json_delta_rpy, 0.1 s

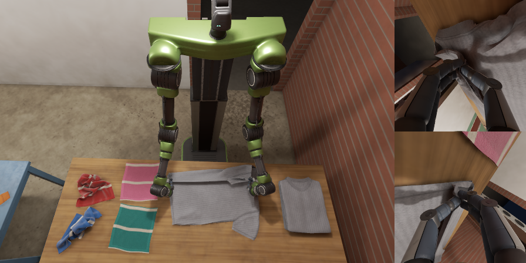R 392 -270 821, -67 5 -74, -68 -45 58, 0, tips 0 -7 146, 12 4 147, -12 5 148. L 399 289 845, -64 0 -77, 66 -50 -56, 0, tips 0 9 146, 12 -4 147, -12 -4 147. Base. Camera 752 -91 2293, -46 1 -89, 1 100 0

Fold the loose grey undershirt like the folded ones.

{"left": {"position": {"x": 0.2, "y": 0.2, "z": 0.4}}}
